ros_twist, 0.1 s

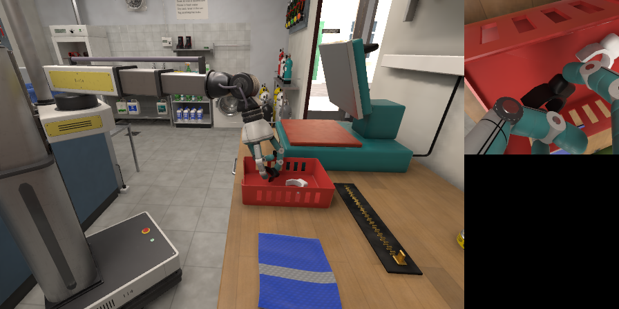R 388 -722 931, 3 -36 -93, 8 -93 36, 47, tips 0 29 102, 29 14 147, -30 16 148. Camera -57 -1094 1247, 58 69 -42, 76 -65 -1

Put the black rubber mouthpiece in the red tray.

twist: {linear: {x: 0.000, y: 0.000, z: -0.064}, angular: {x: 0.00, y: 0.00, z: 0.00}}
gripper: {position: 0.033}
thumb: {thumb_x: 0.000, thumb_y: 0.000, thumb_z: 0.000}
index: {index_x: 0.000, index_y: 0.000, index_z: 0.000}
middle: {middle_x: 0.000, middle_y: 0.000, middle_z: 0.000}
